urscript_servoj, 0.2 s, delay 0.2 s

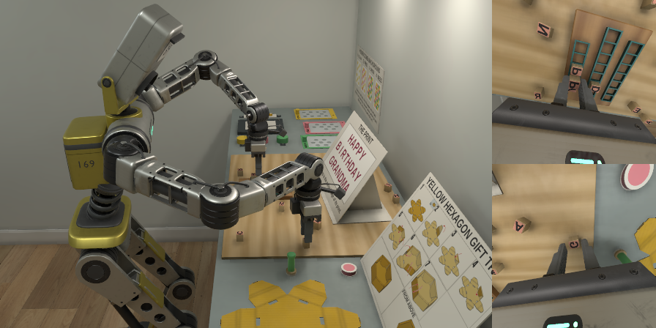R joints 80 44 -82 81 -97 91 37, 517 -257 49, 0 0 -100, 0 -100 0, 28. L joints 114 29 -125 100 -72 65 51, 448 133 65, 0 0 -100, -16 -99 0, 19. Torso joints 358. Base. Camera 223 -1328 790, 11 90 -43, 99 -14 -3
servoj([1.4049, 0.7661, -1.4236, 1.4194, -1.6917, 1.5864, 0.6446]) # right
rq_move(189) # right
servoj([1.9892, 0.5055, -2.1876, 1.7428, -1.2504, 1.1356, 0.8941]) # left
rq_move(210) # left
set_torso([0.358])
set_base([0.000, 0.000, 0.0000])

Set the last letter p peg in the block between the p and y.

servoj([1.3776, 0.7628, -1.4324, 1.4118, -1.7073, 1.5544, 0.6442]) # right
servoj([1.9597, 0.4979, -2.2010, 1.7374, -1.2742, 1.1075, 0.9152]) # left
rq_move(222) # left
set_base([0.000, 0.000, -0.0003])
